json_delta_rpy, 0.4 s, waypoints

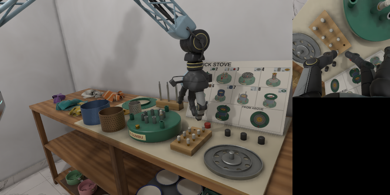R 814 -150 119, 0 2 -100, 42 91 1, 23, tips 0 -24 175, 30 124 157, 0 21 178, -30 124 157. Camera 293 -674 419, 47 83 -28, 85 -52 -12

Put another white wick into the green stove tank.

{"arm": {"position": {"x": 12.8, "y": -21.3, "z": -25.4}, "rotation": {"roll": -0.9, "pitch": -0.1, "yaw": -0.2}, "thumb": {"thumb_x": 0.0, "thumb_y": -0.3, "thumb_z": -0.1}, "index": {"index_x": 0.0, "index_y": -0.7, "index_z": 0.7}, "middle": {"middle_x": 0.0, "middle_y": -0.2, "middle_z": 0.0}, "ring": {"ring_x": 0.0, "ring_y": -0.7, "ring_z": 0.7}}}
